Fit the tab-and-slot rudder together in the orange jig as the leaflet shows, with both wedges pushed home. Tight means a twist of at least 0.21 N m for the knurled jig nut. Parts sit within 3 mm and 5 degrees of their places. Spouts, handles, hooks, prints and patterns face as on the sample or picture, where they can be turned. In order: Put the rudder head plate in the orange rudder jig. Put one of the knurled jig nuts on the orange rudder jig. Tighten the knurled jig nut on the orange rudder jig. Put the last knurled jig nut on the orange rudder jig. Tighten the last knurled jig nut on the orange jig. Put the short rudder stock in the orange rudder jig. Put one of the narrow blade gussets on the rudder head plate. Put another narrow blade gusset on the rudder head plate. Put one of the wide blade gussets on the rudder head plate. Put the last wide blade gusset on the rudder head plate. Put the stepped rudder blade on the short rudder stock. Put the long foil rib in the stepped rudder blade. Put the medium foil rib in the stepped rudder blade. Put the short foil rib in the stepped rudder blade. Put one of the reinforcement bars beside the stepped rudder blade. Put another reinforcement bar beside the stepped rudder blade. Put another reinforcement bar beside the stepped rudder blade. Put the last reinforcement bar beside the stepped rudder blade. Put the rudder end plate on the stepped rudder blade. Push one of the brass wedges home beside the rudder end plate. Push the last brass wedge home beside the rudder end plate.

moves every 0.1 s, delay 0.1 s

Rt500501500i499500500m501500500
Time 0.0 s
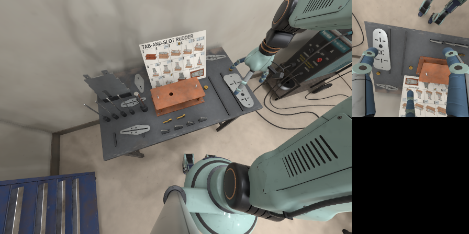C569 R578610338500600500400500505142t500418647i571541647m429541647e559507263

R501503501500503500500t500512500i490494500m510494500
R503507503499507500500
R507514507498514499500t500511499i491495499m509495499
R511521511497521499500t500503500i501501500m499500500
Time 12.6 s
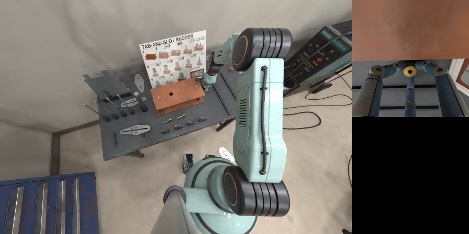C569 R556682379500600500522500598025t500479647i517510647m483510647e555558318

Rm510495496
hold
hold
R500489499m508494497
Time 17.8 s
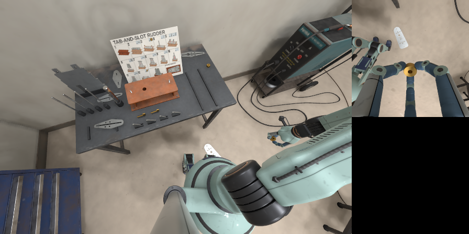C569 R648679284500600499595500469022t500480647i517509646m484509647e613537274

hold
hold
hold
R500503499
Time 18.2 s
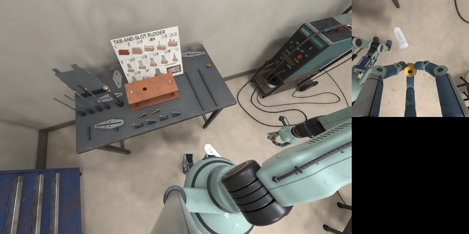C569 R648679283500600499595500469022t500480647i517509646m484509647e613537274

R500508499e499508500
R500512499e496514500
R499516499e495518500
R500518499e497520500
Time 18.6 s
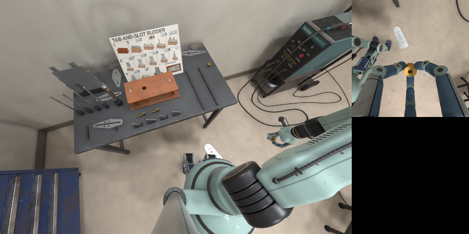C569 R648679283500600499595499469022t500480647i517509646m484509647e613536274

R500523501e499524501
R500524501e499524502
R500522500e499523502
R500520500e499521501
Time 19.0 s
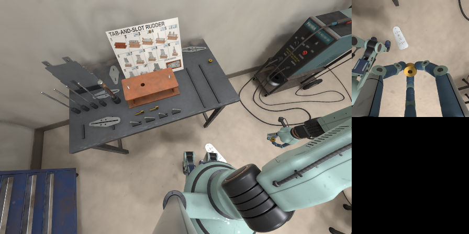C569 R648680282500600499595500469022t500480647i517509646m484509647e612537274

R500519501e499520501
R500519501e499519501
R500519501e499520502
R500519501e499520502
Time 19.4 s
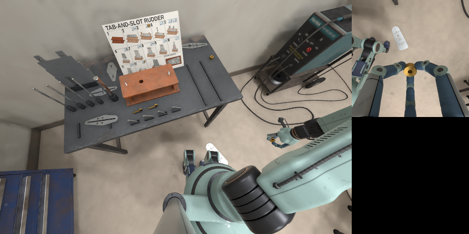C569 R648680282500600499595500469022t500480647i517509646m484509647e612538274

R500521500e500521502
R500520500e499520502
R500521500e499521502
R500521500e499522503
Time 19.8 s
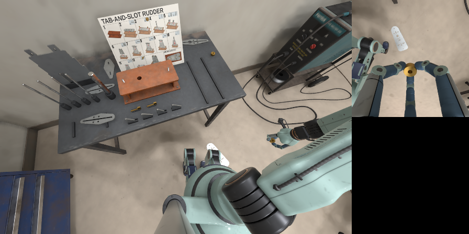C569 R648681281500600499595500469022t500480647i517509646m484509647e612538274

R500522501e499522503
R500522501e499523504
R500521501e499521503
R500519500e498520503
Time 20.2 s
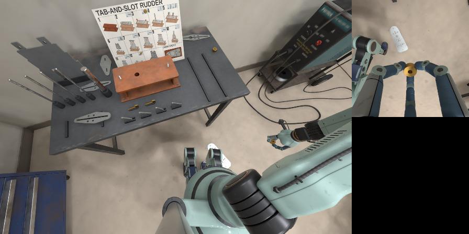C569 R648681279500600499595500469022t500480647i517509646m484509647e611538273

R501520500t500510496i491494496m511492494e498521504
R500521500e499522504
R500521500e499521504
R500520500e499521504
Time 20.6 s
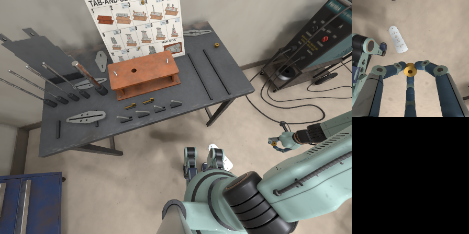C569 R648679276500600499595500469022t500481647i517509646m484509647e610537271

R500520500e499520504
R500519500e499520504
R500517500e498518503
R500513500e497514502
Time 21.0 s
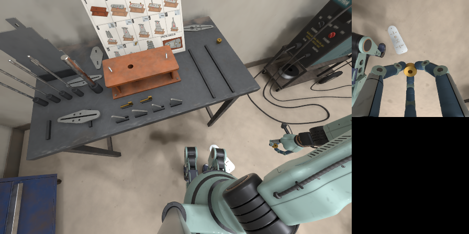C569 R648678272500600499595500469022t500481647i517509646m484509647e610536269

R500508500e499509501
R500504500
hold
R500501500
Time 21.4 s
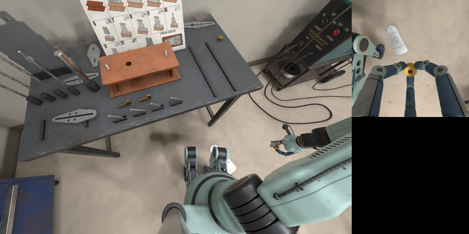C569 R648677271500600499595500469022t500481647i517509646m484509647e609536269

hold
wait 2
B494499500
B483498500
B474496500
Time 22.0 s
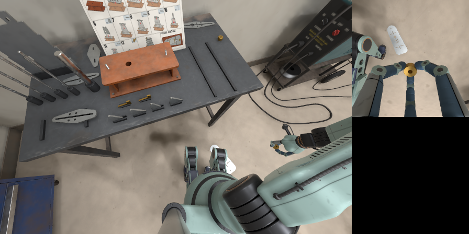C569 R648677271500600499595499469022t500481647i517509646m484509647e609536268

B477496501
B488498501
hold
hold
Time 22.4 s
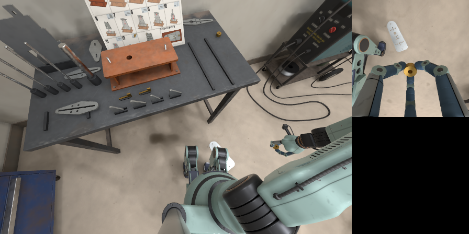C569 R648677272500600499595500469022t500481647i517509646m484509647e609536269

hold
hold
hold
R501509507500499500500
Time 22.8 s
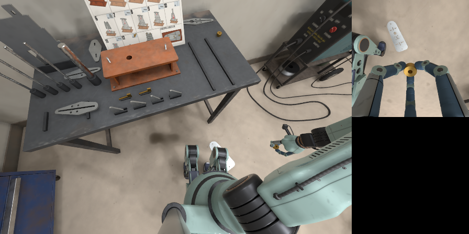C569 R648677271500600499595500469022t500481647i517509646m484509647e609536269

R502519515500498500500
R502529522500497500500
R502536527500497500500
R500540529500496500500
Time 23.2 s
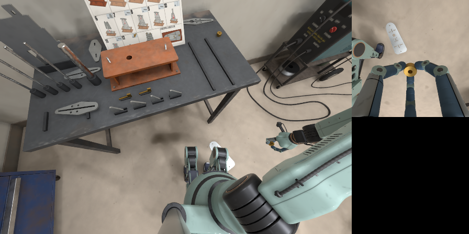C569 R649687278500600499596500472022t500481647i517509646m484509647e612543273

R498540528501496500500
R495540527501497500500
R493541526501497500500
R491541525501496499500
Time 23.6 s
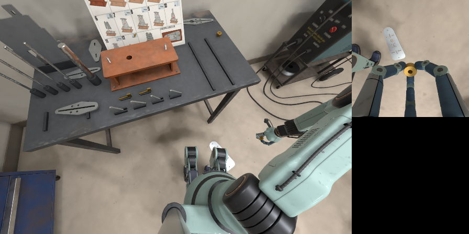C569 R647705290500600499597500477022t500481647i517509646m484509647e615559282

R489541523500496499500
R486541522500496500500
R485541521501497500500
R483542519501497500500
